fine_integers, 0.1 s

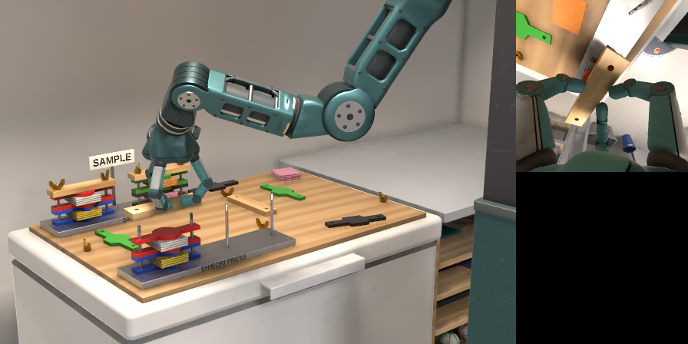R 402 348 134, 0 0 -100, -100 10 0, 33, tips 0 -35 138, 17 10 133, -17 10 133. Base. Camera -768 1239 618, 70 -66 -27, -69 -73 -1
40243,34796,13357,21100,-23258,46,3270,0,-3450,13765,1711,988,13306,-1705,985,13312,0,0,0

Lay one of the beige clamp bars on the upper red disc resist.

40245,34806,12347,21099,-23258,47,1798,0,-2349,13268,1412,789,13106,-1407,785,13112,-1,0,1
